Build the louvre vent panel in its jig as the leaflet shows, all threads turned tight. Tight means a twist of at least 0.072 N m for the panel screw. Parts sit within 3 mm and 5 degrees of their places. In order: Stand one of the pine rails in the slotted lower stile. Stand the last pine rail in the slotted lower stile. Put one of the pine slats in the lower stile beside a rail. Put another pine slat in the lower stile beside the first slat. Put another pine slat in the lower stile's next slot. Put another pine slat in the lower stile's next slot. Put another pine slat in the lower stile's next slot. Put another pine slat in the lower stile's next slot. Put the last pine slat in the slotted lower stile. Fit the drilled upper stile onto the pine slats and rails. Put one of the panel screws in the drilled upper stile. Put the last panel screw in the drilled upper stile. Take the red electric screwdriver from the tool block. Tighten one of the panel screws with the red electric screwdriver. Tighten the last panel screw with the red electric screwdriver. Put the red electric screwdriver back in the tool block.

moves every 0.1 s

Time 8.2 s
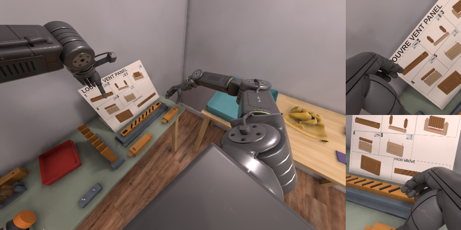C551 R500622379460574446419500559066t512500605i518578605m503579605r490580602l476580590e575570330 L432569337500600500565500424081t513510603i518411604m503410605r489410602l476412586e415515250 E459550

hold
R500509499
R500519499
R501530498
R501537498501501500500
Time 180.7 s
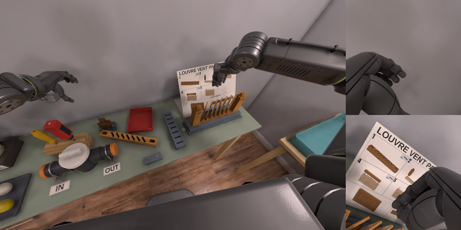C552 R549581353500600496492504600000t513540599i520545606m503538604r490542602l477544592e613536287 L409570331495592539507540408066t512500604i518422606m503421605r489421602l476420590e372558232 E490552

L511518497497502500500t500494500i500504500m500505500r500504500l500503501
L519532495495503500500i500504500m500505500r500504500l500503501
L524542494493504500500t500496500i500504500m500504500r500505500l500503501
L529552493491505500500t500495500i500502500m500501500l500503501
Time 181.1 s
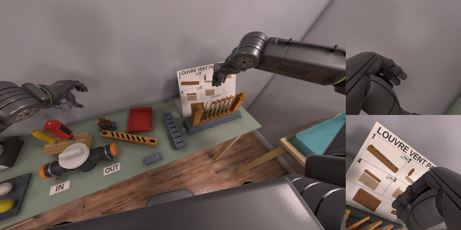C552 R549581353500600496492504600000t513540599i520545606m503538604r490542602l477544592e613536287 L415580330496594534504534406054t513494604i518427606m503427605r490426602l477424591e372560233 E490552

L531556493491506500500t501483499i500508500m500504500
L533560492490507500500t500497500i500501500m500501500
L534560492490507500500t500504500
L534561492490507500500
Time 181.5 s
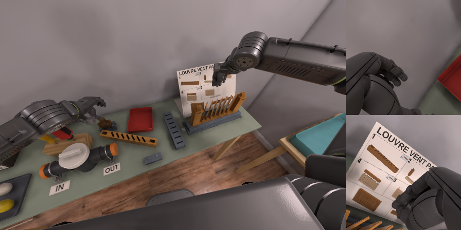C552 R549581353500600496492504600000t513540599i520545606m503538604r490542602l477544592e613536286 L425599327498597524497524403048t513490604i518429606m503429605r490428602l477426592e374567237 E490552

L534561492490506500500
L534561492490506500500
L534561492490506499500e515530518
L534561492490506500500
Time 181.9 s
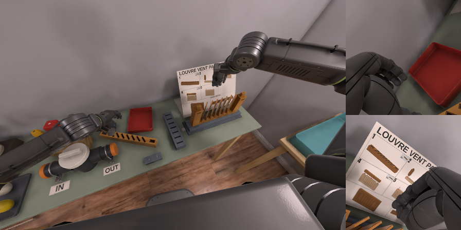C552 R549581353500600496492504600000t513540599i520545606m503538604r490542602l477544592e613536286 L436618325499599514491513401052t513493604i518428606m503428605r490428602l477426592e378578243 E490552

L533560492490507500500
L531556493491506500500
L528551493492506500500
L523541494494504500500
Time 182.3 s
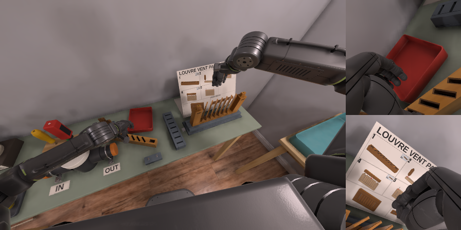C552 R549581353500600496492504600000t513540599i520545606m503538604r490542602l477544592e613536286 L445636323500600504484504401052t513493604i518428606m503428605r490428602l477426592e384587247 E490552

L517531495495503500500
L511518497
hold
hold
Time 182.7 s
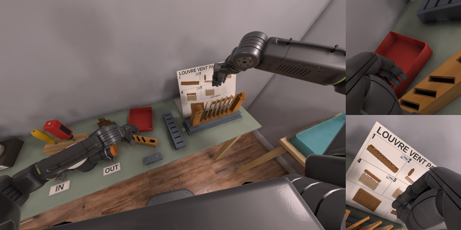C552 R549581353500600496492504600000t513540599i520545606m503538604r490542602l477544592e613536286 L449642322500600500482500402052t513493604i518428606m503428605r490428602l477426592e387591249 E490552

L500501499
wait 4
L499499499
L498499499
hold
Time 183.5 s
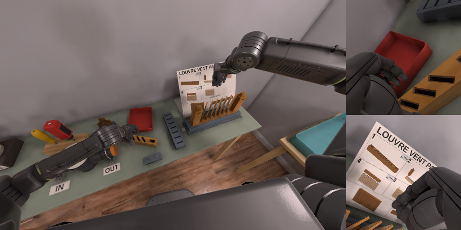C552 R549581353500600496492504600000t513540599i520545606m503538604r490542602l477544592e613536286 L449642322500600500482500402052t513493604i518428606m503428605r490428602l477426592e387591249 E490552

hold
hold
hold
L501506498t500497500i500501500m500501500r500502500l500502500
L501511498500501499500t501488500i500505500m500503500
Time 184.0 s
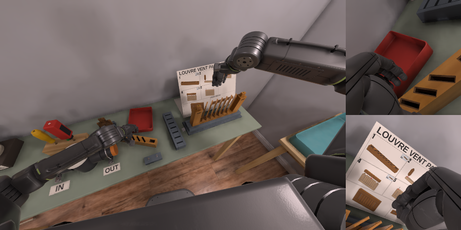C552 R549581353500600496492504600000t513540599i520545606m503538604r490542602l477544592e613536286 L448642322500600500482500402052t513493604i518428606m503429605r490428602l477427592e387591249 E490552

L502516498t500497500i500501500m500501500
L501517498t500501500i500501500m500501500
L501517498
L501515499
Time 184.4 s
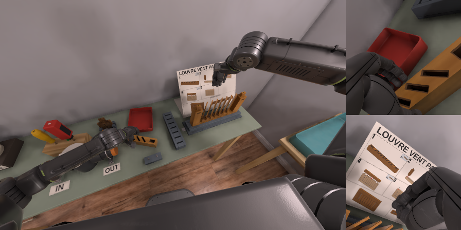C552 R549581353500600496492504600000t513540599i520545606m503538604r490542602l477544592e613536286 L449648322501600500481500402047t513490604i518431606m503430605r490430602l477428592e388593248 E490552

L500510499
hold
hold
hold
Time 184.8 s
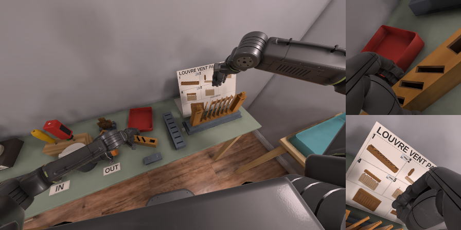C552 R549581353500600496492504600000t513540599i520545606m503538604r490542602l477544592e613536286 L449650322501600500481500402048t513490604i518431606m503430605r490430602l477428592e389594248 E490552

hold
Lt500497500i500502500m500503500r500503500l500502500
L500499500t500495500i500505500m500505500r500505500l500504500
Lm500505500r500505500l500504500
Lt500496500i500505500m500505500r500505500l500504500
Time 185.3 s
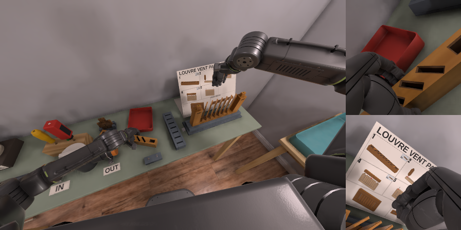C552 R549581353500600496492504600000t513540599i520545606m503538604r490542602l477544592e613536286 L449650322501600500481500402039t513486604i518435606m503435605r490434602l477432592e389594248 E490552

Lt500496500i500506500m500505500r500505500l500504500
L500500499t500496500i500506500m500505500r500505500l500504500
Lt500496500i500506500m500505500r500505500l500504500
Lt500492499i500505499m500502499r500506500l500506500
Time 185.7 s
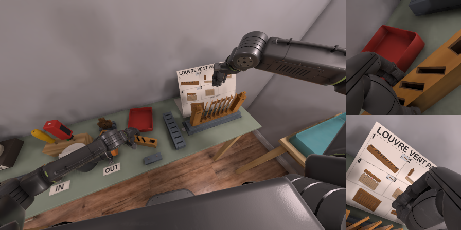C552 R549581353500600496492504600000t513540599i520545606m503538604r490542602l477544592e613536286 L449650322501600500481500402033t513485605i518440606m503439606r490440603l477437592e389594248 E490552

Lt502474492i499513496m500506497r500504499l500506500
L500498499t505458481i499521492m500510496r500506498
L500490499t506455477i499524491m501512496r500507498
L500481499t506455477i499526490m501513496l500503499
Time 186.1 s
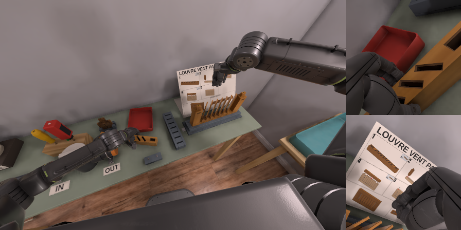C552 R549581353500600496492504600000t513540599i520545606m503538604r490542602l477544592e613536286 L449649322501600500481500402030t515482604i517439605m503440605r489441602l477441592e389594248 E490552

L500473499i500527490m501514496l501503499e494488505
L500468499500499501500t503457477
L501469499t501457477i503529489r501505499l500502500
L500472499i497528489
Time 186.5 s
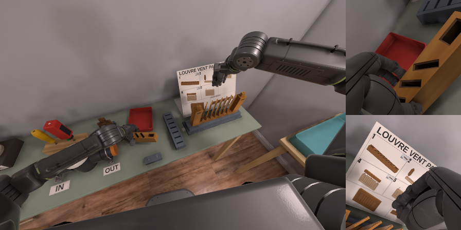C552 R549581353500600496492504600000t513540599i520545606m503538604r490542602l477544592e613536286 L449640322500600500482500402029t516482604i521440605m504440605r489441603l477444591e387591249 E490552

L500481499500500500500
Li498527490r501508498l500502500
Lt502457477i503528489
hold
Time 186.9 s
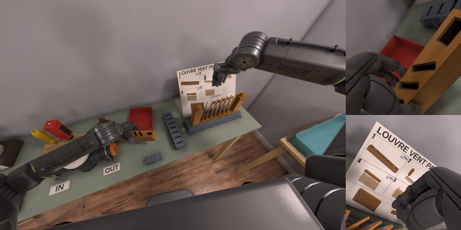C552 R549581353500600496492504600000t513540599i520545606m503538604r490542602l477544592e613536286 L449637322500600500482500402030t513483604i528442605m504441606r490440603l477446591e386589250 E490552

L500498499i491525490
hold
hold
L505497498499500499500
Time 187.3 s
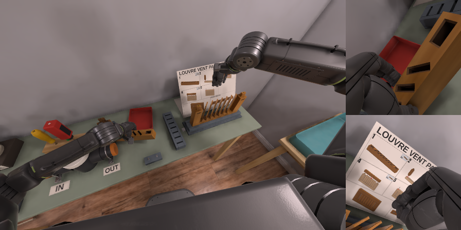C552 R549581353500600496492504600000t513540599i520545606m503538604r490542602l477544592e613536286 L449637322500600500482500402030t511483604i513441605m503441605r490442603l477446591e386589250 E490552

L510495496499500498500t507455477
L513491496497500496500
L514487497496499494500
L512482499494499492500
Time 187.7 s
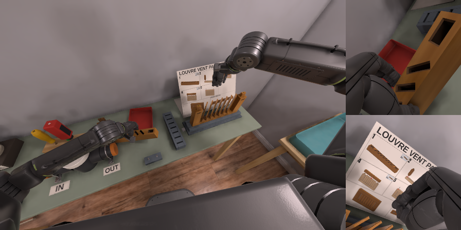C552 R549581353500600496492504600000t513540599i520545606m503538604r490542602l477544592e613536286 L453634321505600497482498402030t512483604i513441605m503441605r490443602l477446591e387590251 E490552

L509479501492499490500
L505476503490499488500
L502474505489499486500
L498472507489498484500
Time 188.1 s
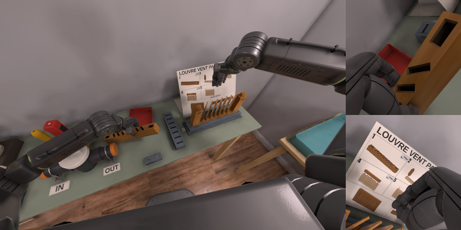C552 R549581353500600496492504600000t513540599i520545606m503538604r490542602l477544592e613536286 L455627322518597486482490402030t511483604i513441605m503441605r490442602l477446591e387587254 E490552

L495472509488498483500
L491472511488498483500
L489474513487498483500
L486475515487498483500
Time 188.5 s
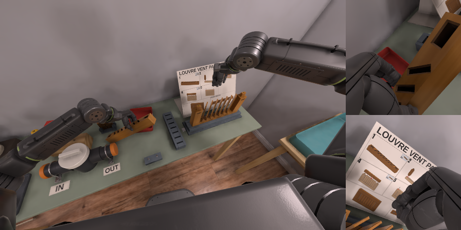C552 R549581353500600496492504600000t513540599i520545606m503538604r490542602l477544592e613536286 L453619325536590474481480404030t510483604i513441605m503441605r490442603l477446591e385584255 E490552

L485477515487498483500
L483479516487498483500
L481481516487498483500
L480483517487498483500e505496512
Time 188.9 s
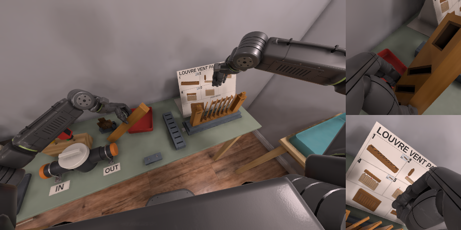C552 R549581353500600496492504600000t513540599i520545606m503538604r490542602l477544592e613536286 L448612330552577463477470407030t510483604i513441605m503441605r490441603l477446591e386582258 E490552

L479486518487498483500e505494514
L477488518488498483500i504526491r500507498e505491516
L477491518489498484500e506490518
L477493518489498484500e508491520
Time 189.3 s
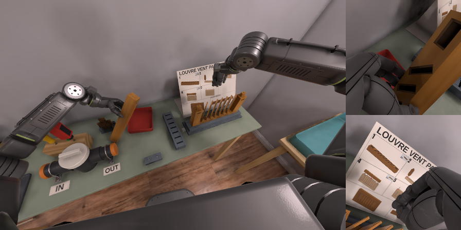C552 R549581353500600497492503600000t513540599i520545606m503538604r490542602l477544592e613536286 L442608336565560454473462411030t511483604i523442605m504441605r489440603l477446591e387580262 E490552

L478495517490499485500i496522492e510492521
L483496512493499489500e508493517
Lt508455477m499513495
hold
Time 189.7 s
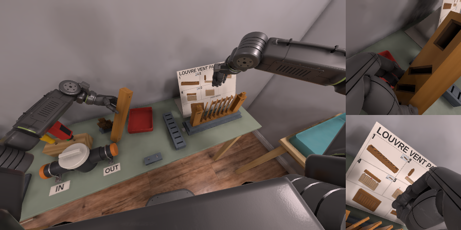C552 R549581353500600496492504600000t513540599i520545606m503538604r490542602l477544592e613536286 L437607340572549451469459414030t510483604i521441605m503440605r489440603l477446591e390578266 E490552

hold
Lt509455477i496524492
hold
R500499499499501501500t498495502i501503500m500503501r500501500 L500498499
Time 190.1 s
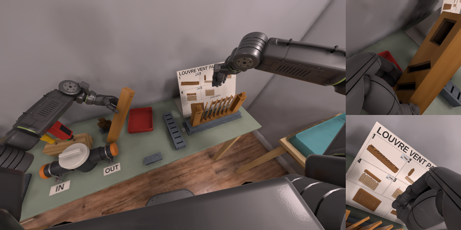C552 R549581353500600496492504600000t513540599i520545606m503538604r490542602l477544592e613537286 L437607340572548451469459414029t514482604i517439606m502441605r489442602l477446591e390578267 E490552

R496499498496503504500t497487503i502508501m499511502r499508501l498507502 L500489499i500528490e498492504
R492499497493506508500t497472504i502522502m499524503r499521502l497519503 L500479499i501529489e496486504
R489500497489509512500t497464503i501527502m499530502r500528500l500527500 L500470499e494479505
R487500497487511514500t500472501i500527500m501522500l503520499 L501466499499500500500t504456477i490524491e494475504
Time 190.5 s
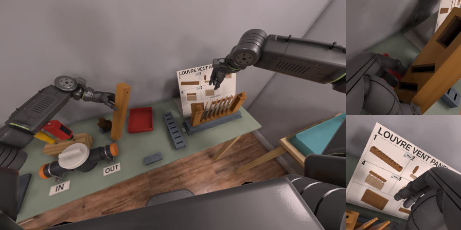C552 R546581352491599489498511599040t510512603i521565609m502563607r489564604l475565594e612536287 L437601340572549451469459414030t514483604i527441606m502440605r489440603l477446591e388574267 E490552

R486500497486512515500t501485500i499518499m501516499l503514497 L503464499498499500500e495475505
R485500496485513516500i498510498r500507499l501509497 L507464500496497499500e496474505
R485500496485513516500 L515467502492493499500i497528490e499479507
R485500496485513516500t501500501 L523472504488490498500e502483508
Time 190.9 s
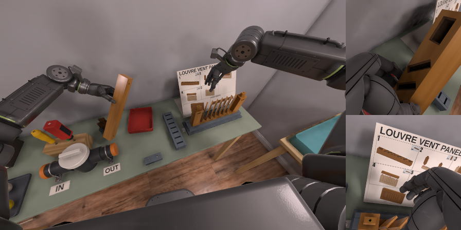C552 R541581351472593476508528596061t511502603i519578607m503574606r489574602l477574592e610536289 L440591341575545451472455415030t514482604i521440606m502440605r489441602l477446591e387566268 E490552

R486500496485512516500t501501501i499498499 L531479506484487498500
R486500496485512516500 L535485507482485497500
R485500496486513516500 L537489507481483497500
R485501496486513516500t501501501i499499499 L537491507481483497500
